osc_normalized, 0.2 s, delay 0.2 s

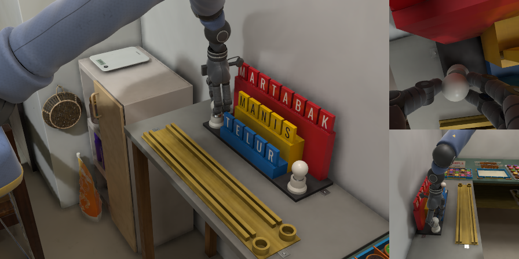R 771 -319 86, 11 7 -99, -52 -84 -12, 34, tips 0 -29 176, 15 28 178, -15 27 178. Camera -241 -1166 841, 61 57 -54, 68 -73 0

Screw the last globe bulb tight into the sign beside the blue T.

[0.002, -0.004, -0.001, 0.000, -0.005, -0.560, 0.75, 0.000, 0.000, 0.000, 0.000, 0.000, 0.000, 0.000, 0.000, 0.000]
